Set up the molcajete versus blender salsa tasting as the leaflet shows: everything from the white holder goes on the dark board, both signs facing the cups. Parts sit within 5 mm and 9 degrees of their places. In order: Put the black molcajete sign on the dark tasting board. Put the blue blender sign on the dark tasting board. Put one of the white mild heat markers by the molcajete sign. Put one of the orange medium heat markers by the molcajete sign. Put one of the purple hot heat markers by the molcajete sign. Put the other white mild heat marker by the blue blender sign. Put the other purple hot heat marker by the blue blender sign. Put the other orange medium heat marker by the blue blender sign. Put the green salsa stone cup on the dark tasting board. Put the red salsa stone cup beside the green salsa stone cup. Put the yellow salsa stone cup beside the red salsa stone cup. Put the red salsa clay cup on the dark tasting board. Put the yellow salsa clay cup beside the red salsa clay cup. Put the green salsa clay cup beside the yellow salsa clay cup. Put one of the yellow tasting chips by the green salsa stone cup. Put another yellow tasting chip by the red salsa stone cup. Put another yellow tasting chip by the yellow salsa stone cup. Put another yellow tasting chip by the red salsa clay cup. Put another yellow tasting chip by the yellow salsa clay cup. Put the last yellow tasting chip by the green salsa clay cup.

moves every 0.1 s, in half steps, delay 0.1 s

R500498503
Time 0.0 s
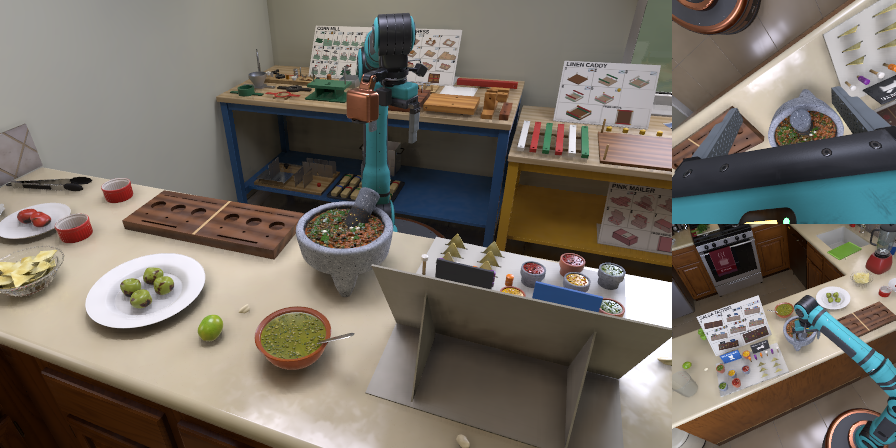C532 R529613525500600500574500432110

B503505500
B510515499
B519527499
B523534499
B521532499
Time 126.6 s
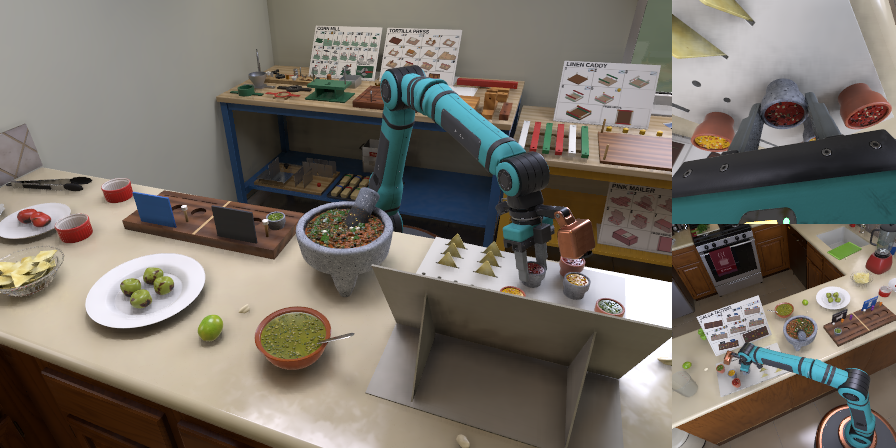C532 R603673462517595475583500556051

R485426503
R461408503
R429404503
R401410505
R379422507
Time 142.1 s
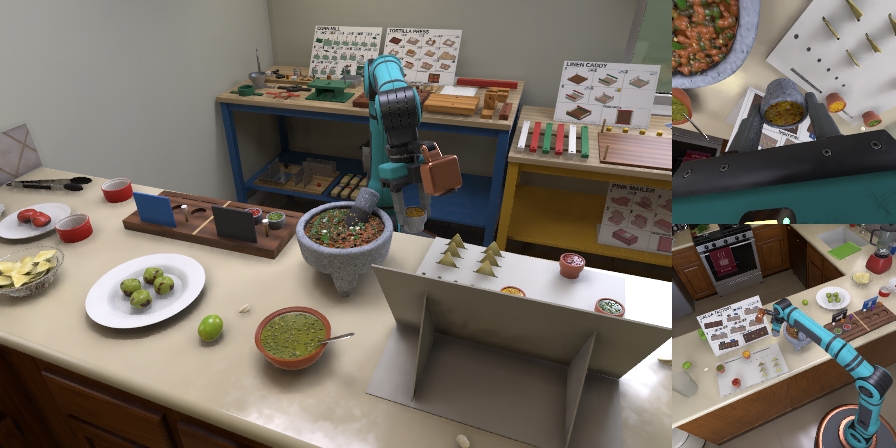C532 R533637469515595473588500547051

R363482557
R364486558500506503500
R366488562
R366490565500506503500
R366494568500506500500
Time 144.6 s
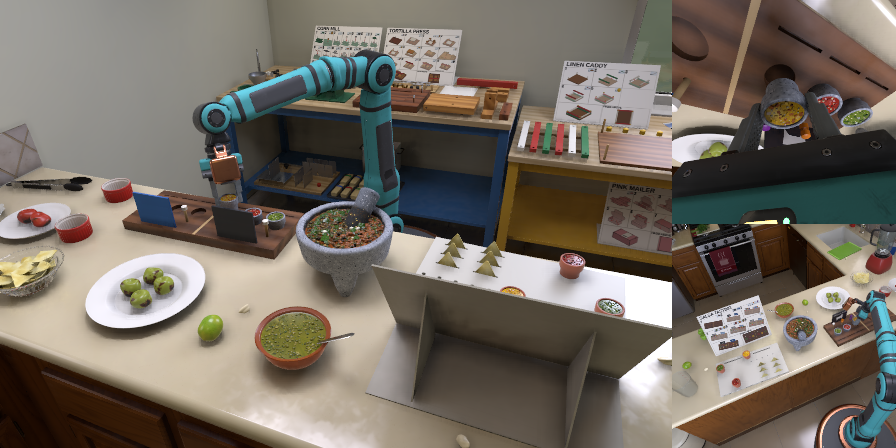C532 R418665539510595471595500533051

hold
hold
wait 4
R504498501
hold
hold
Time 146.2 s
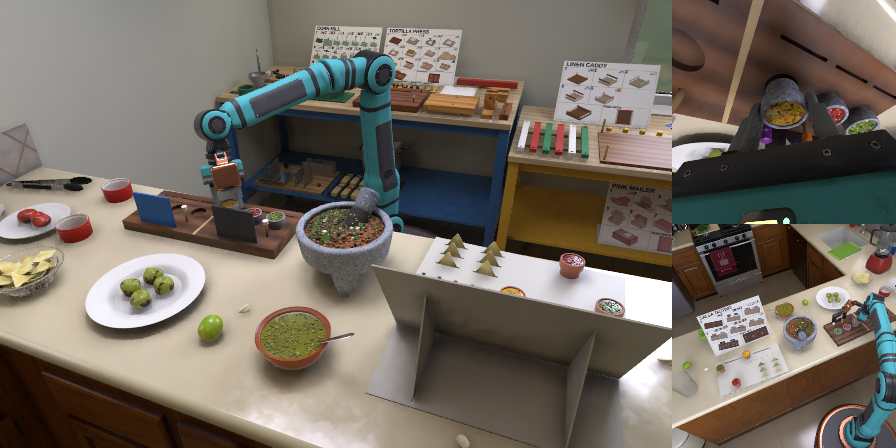C532 R418669539510595471595500532051

R502512501
R502512501
R502510501
R502510501
R502508501
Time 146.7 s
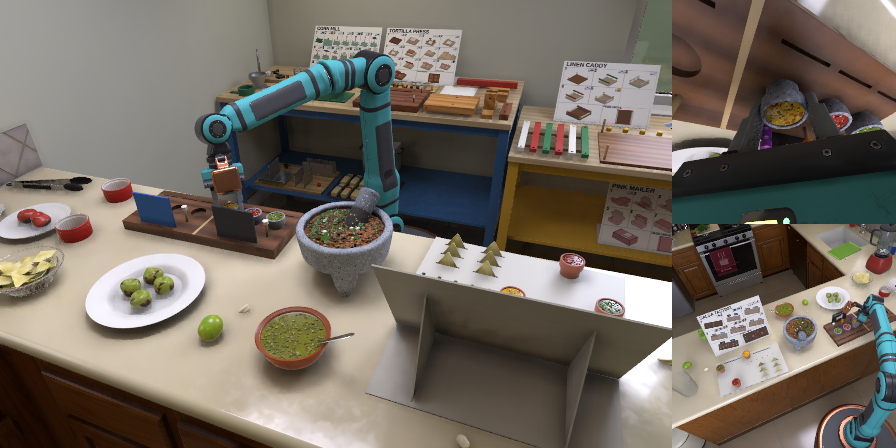C532 R418671539510595471595500532051

hold
hold
hold
hold
R502498501500500500515
hold
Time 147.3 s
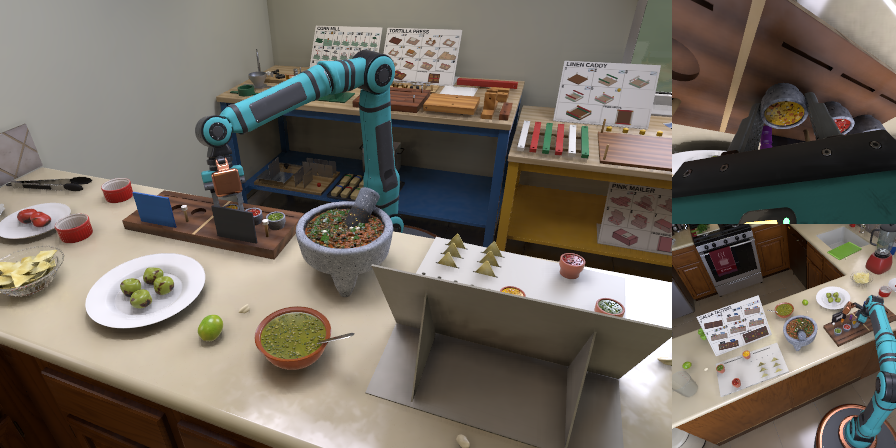C532 R418673539510595471595500532051

hold
hold
R503490500
R503478500
R507456501
R513430500
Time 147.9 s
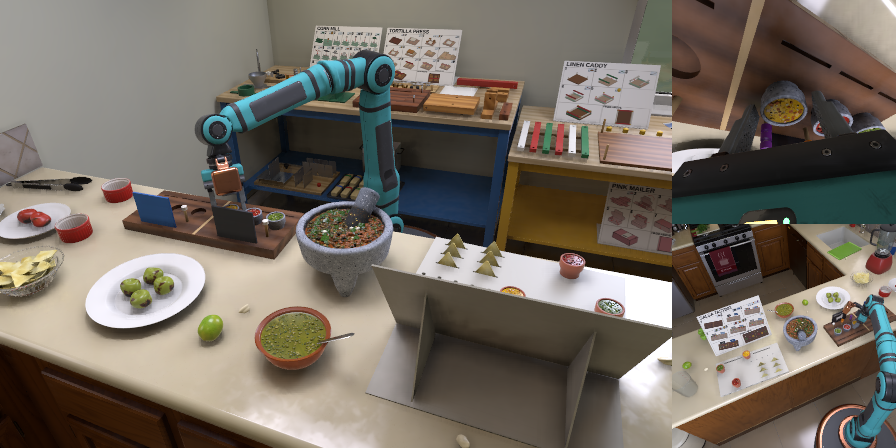C532 R418671539510595471595500532066

R536412501
R572410501
R608424500
R632444499
R642464497
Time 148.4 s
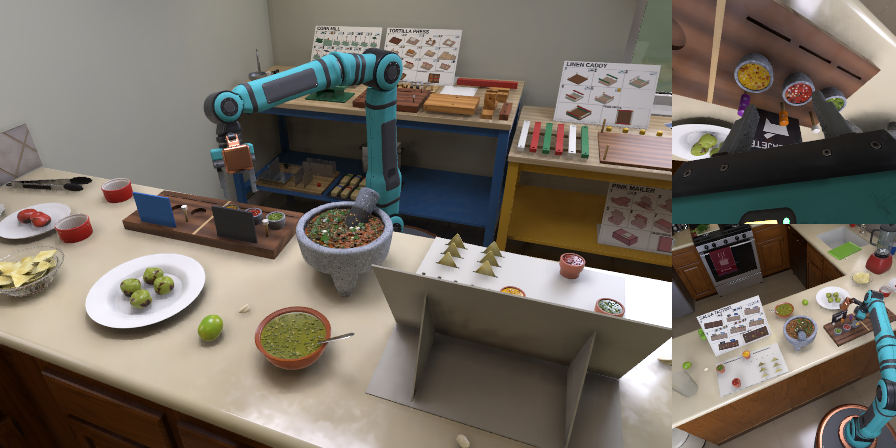C532 R430656539510595471595500532066

R647478494
R650488491
R651494489
R651496486
R650498483
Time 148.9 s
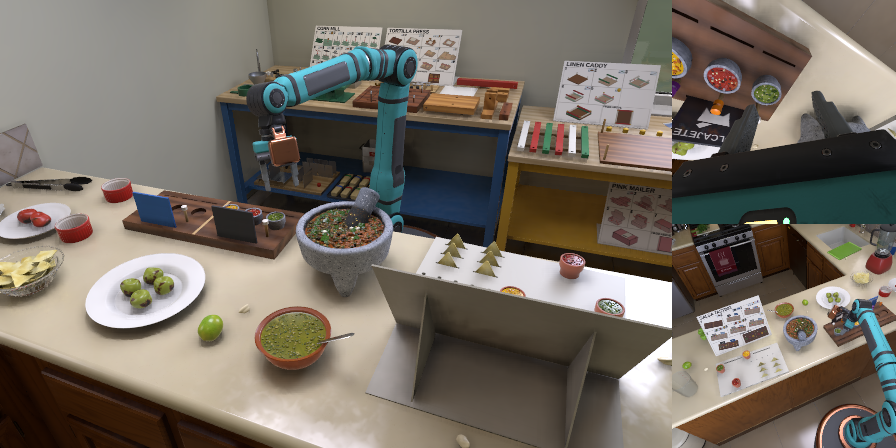C532 R460652537509595471595500532066

R650496481
R649498479
R648496477
R648496474
R648494468
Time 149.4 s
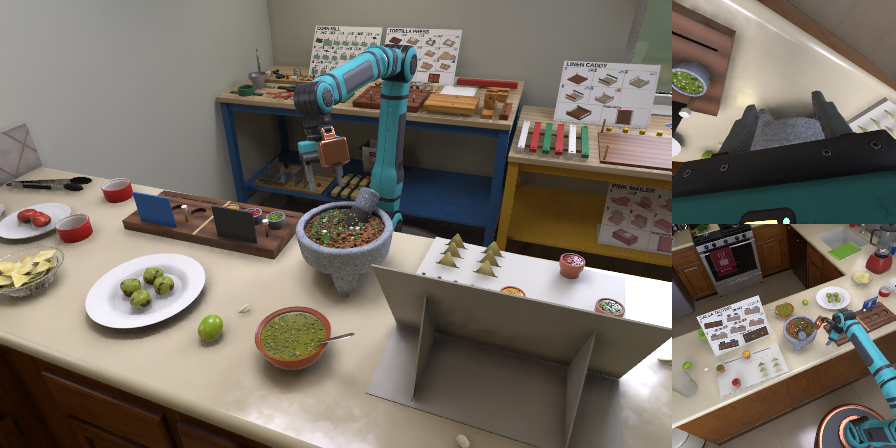C532 R490652533509595472595500532066

R648494465
R647496462
R647496460
R647496457
R645498455
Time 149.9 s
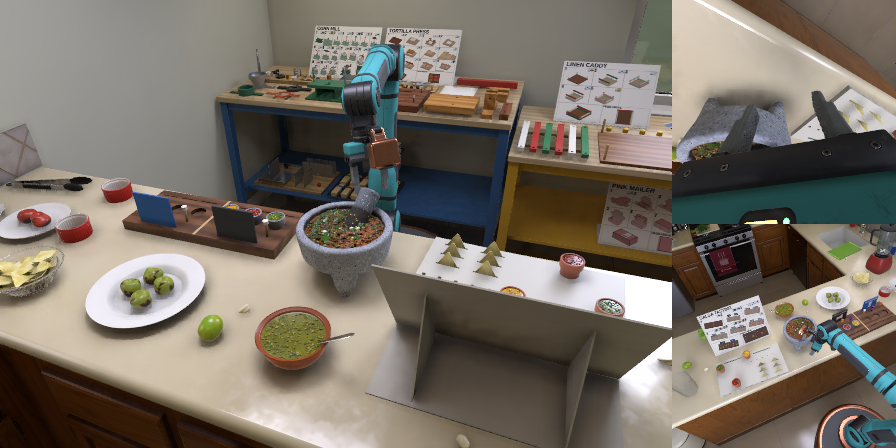C532 R519651525509595471595501532066

R644498451
R643498449
R642498444
R641498442
R641496439
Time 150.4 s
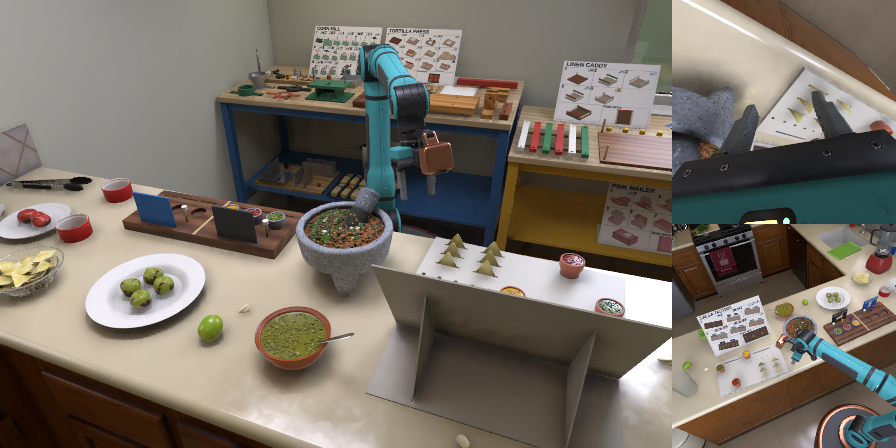C532 R548651515509595471595501532066

R640496438
R638496433
R636496432
R633494430
R633494427
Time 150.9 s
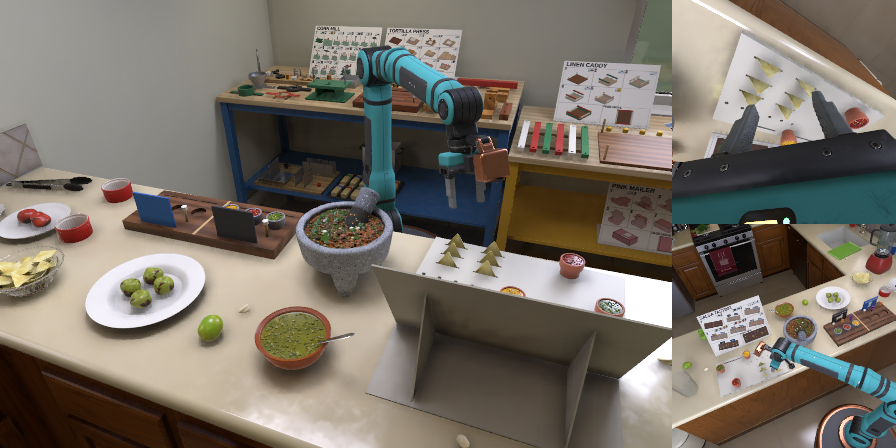C532 R576650502509595471595500532066

R632494425
R630498421
R628502420
R625508420
R621518419
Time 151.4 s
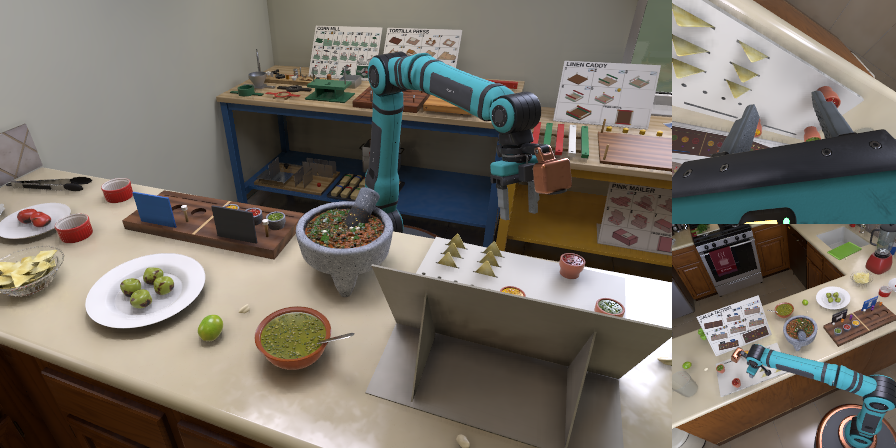C532 R602650486509595471595500532066

R620528418
R607540423
R588554436
R562556455
R536552476
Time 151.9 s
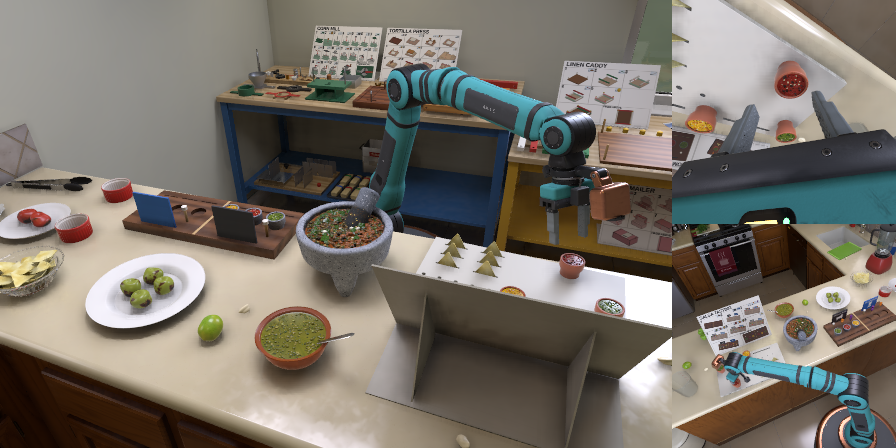C532 R624658470509595472595500532066

R516536490
R506522500
hold
R500500503
hold
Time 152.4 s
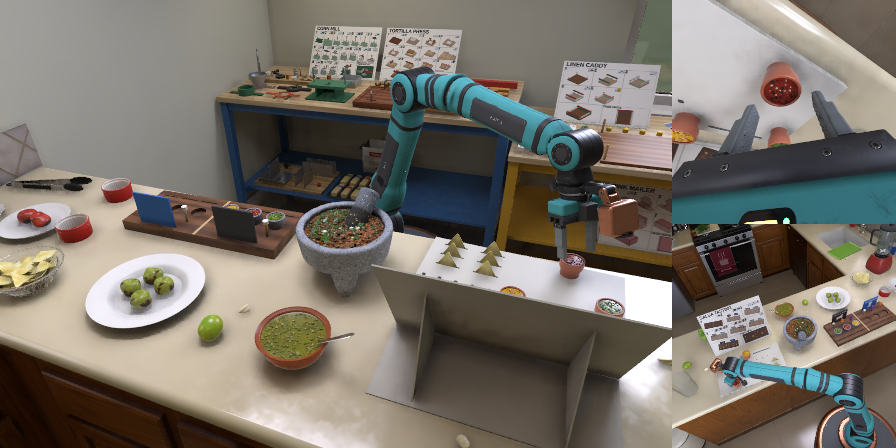C532 R627665468510595471595500532066

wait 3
R499496504
hold
hold
R497508503
R497522503
R497536503
R499542504
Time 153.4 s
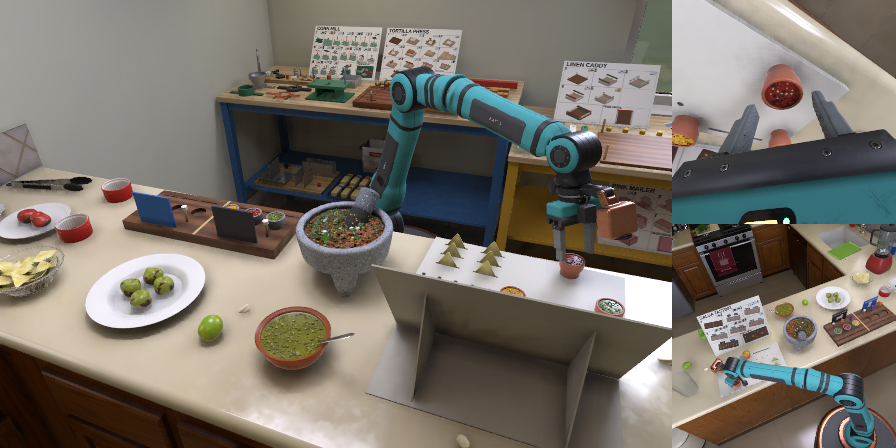C532 R627667468510595471595500532066

R500538503
R500528503
hold
hold
hold
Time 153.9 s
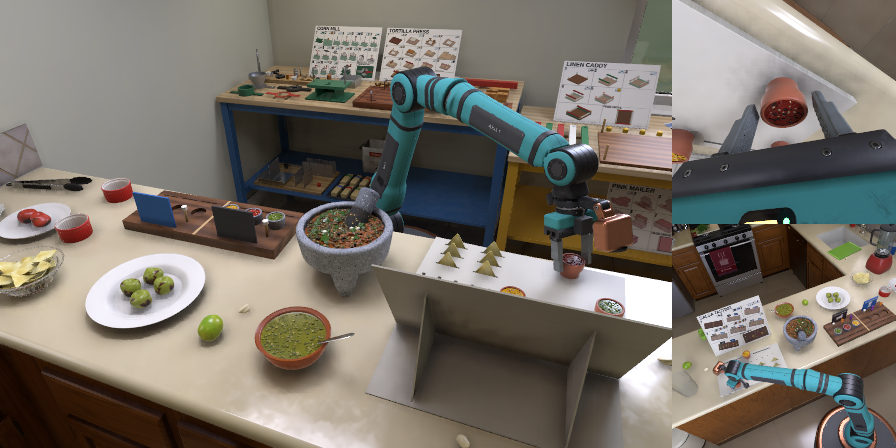C532 R627674468510595471595500532066

hold
R500498503500500500460
R500498503500500500460
R500498503500500500460
R500498503500500500460
R499498502500500500490
R499498502500500500490
R499490502500500500490
R500478503
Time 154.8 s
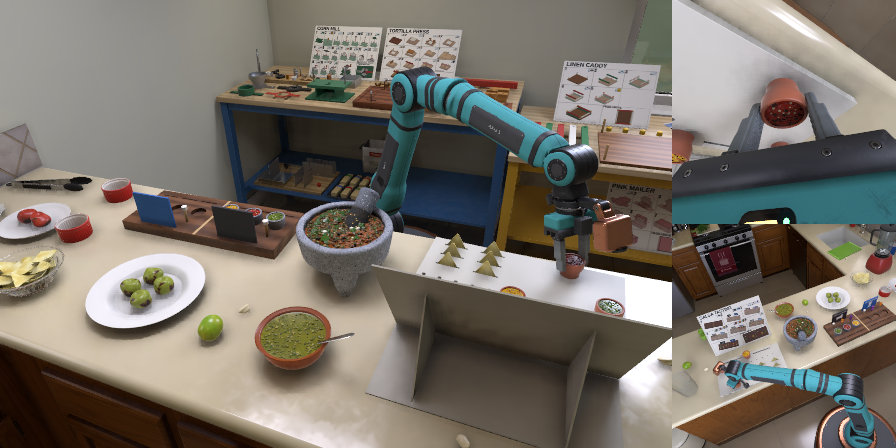C532 R627674468510595471595500532050

R496456507
R490430512
R470416527
R440414546
R414428564
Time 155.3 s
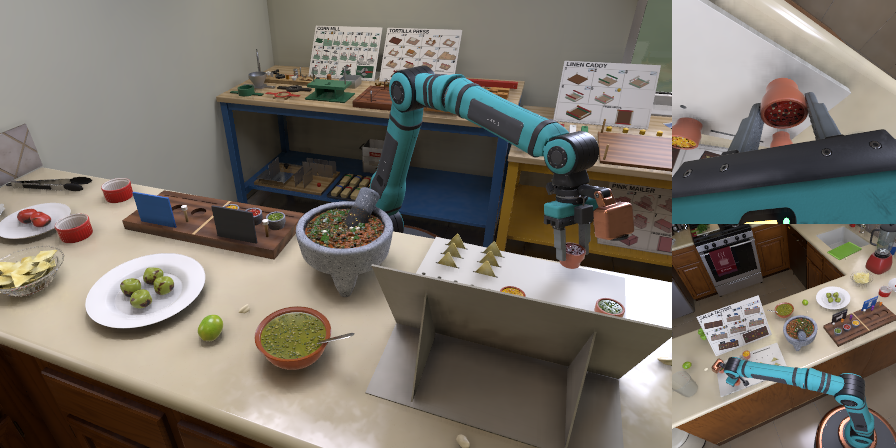C532 R625665469510595471595500532050

R396444577
R387462580
R383476582
R380486582
R379490581
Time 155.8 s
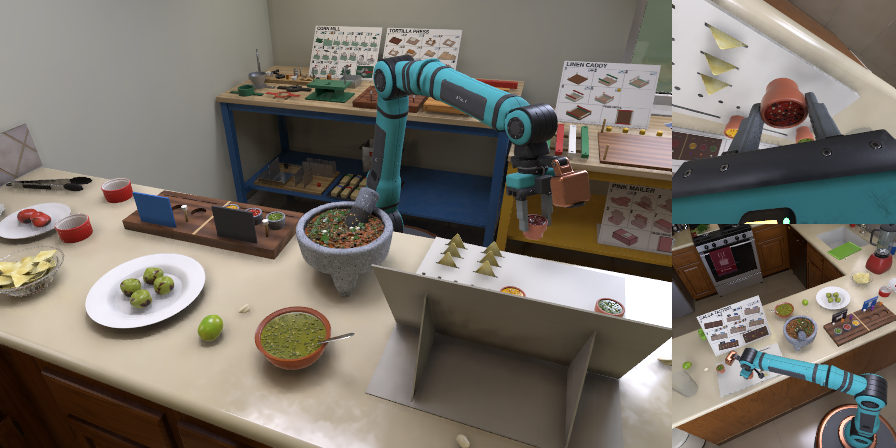C532 R605654483511595471595499532050

R376494578
R374494577
R373496576
R374496574
R373494573
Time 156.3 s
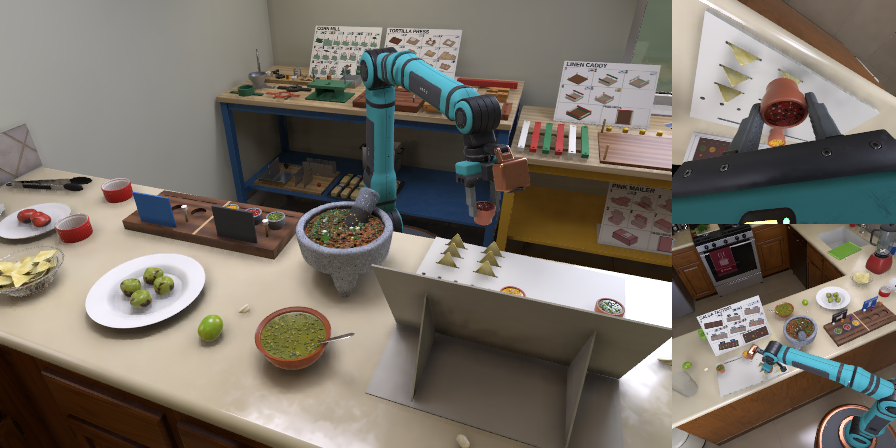C532 R580654498511595471595499532050

R372494570
R369492567
R369492565
R369492562
R367492561
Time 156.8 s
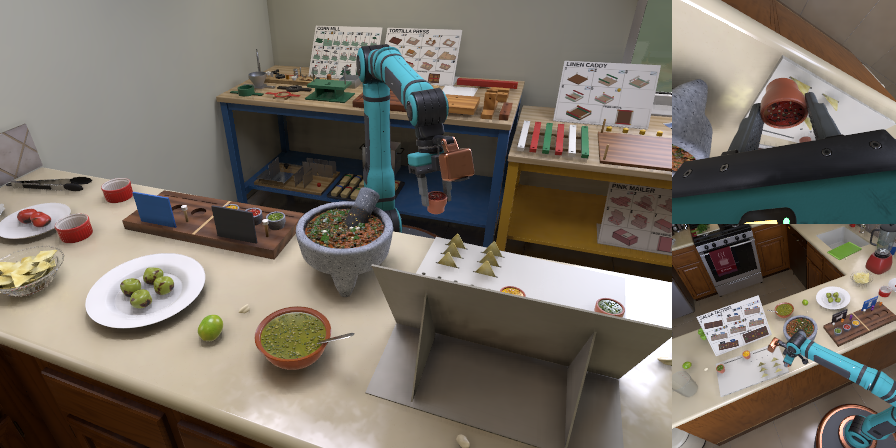C532 R554653512511595471595499533050

R366492559
R364492558
R364492555
R364494552
R364496549
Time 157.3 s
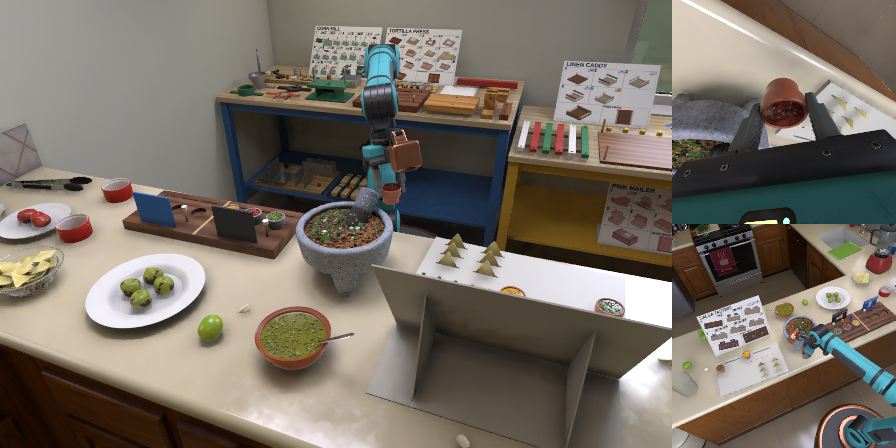C532 R526652524511595471595499533050

R363498547
R362500545
R360500544
R360498541500500503500
R359498540
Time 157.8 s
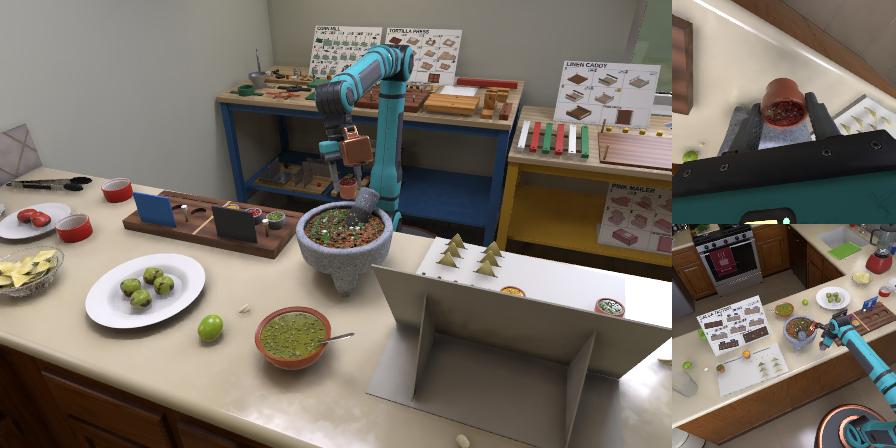C532 R498652533511595471595499533050

R357498536
R357498533
R357496533
R356494530
R355494529
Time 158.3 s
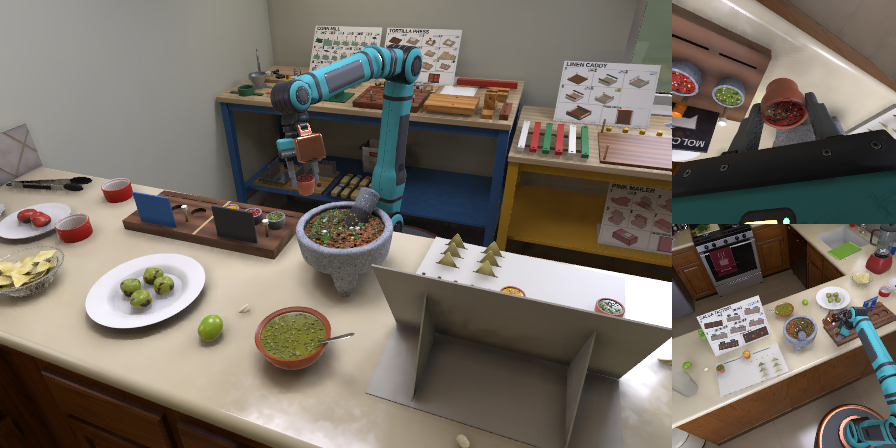C532 R470652540511595471594499533050

R355494526
R354496523
R356496522
R354498520
R354502518
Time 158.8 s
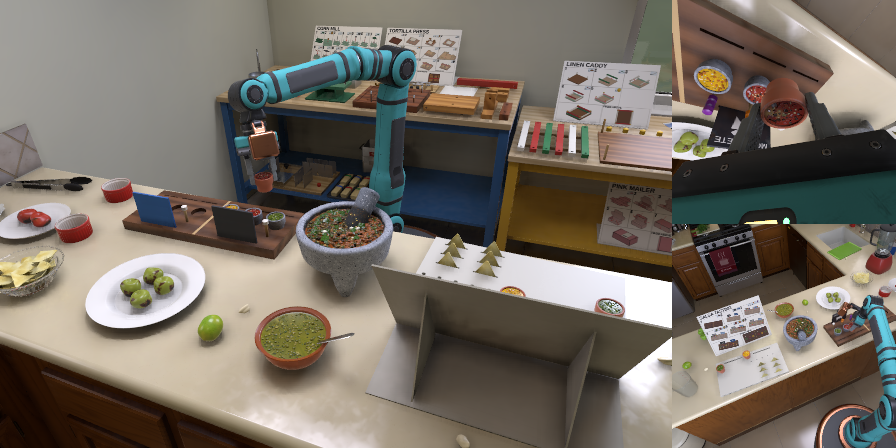C532 R440651546510595471594500533050

R354508515
R353514512
R358522510
R359534509
R377548506
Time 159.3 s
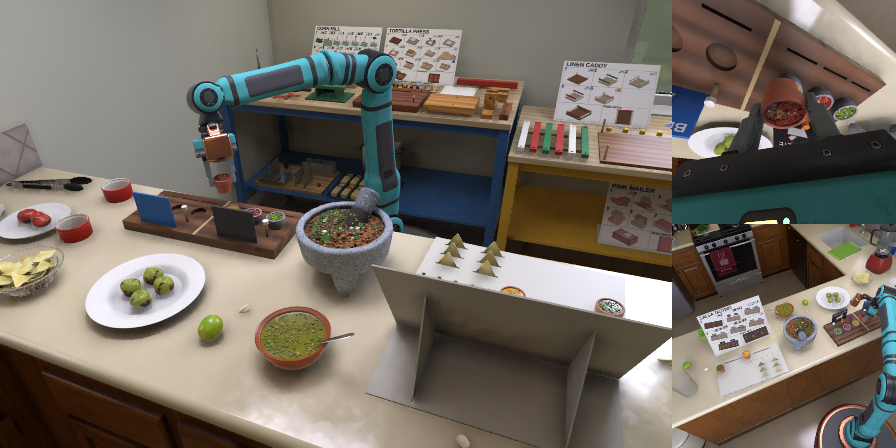C532 R411653549510595471595500533050

R402562504
R436564501
R467556501
R487538500
R497520500
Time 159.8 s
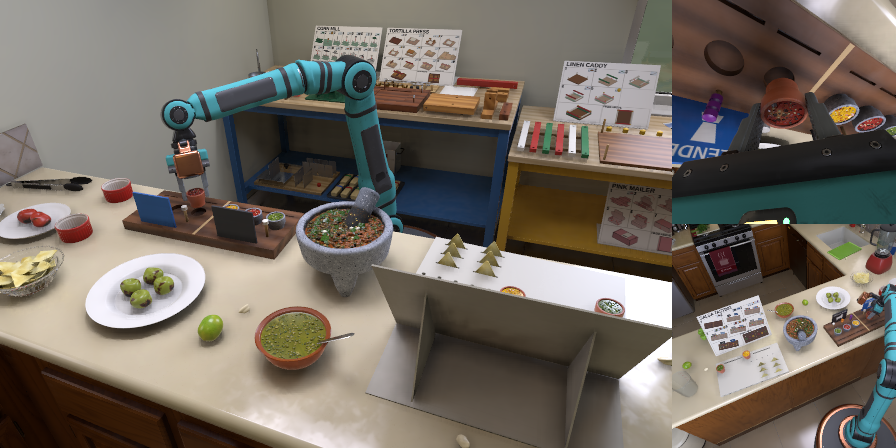C532 R392665550510595471595500533050

hold
R503500500
hold
hold
hold
hold
